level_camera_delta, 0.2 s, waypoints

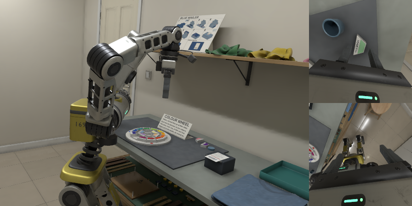R 56 148 926, 0 100 0, -5 0 -100, 110. L -270 545 1892, 0 100 0, -25 0 97, 51. Base. Camera 598, 2 20 98, 100 -9 0

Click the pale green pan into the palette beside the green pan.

R499500500 L500504500500501500499 B500500500
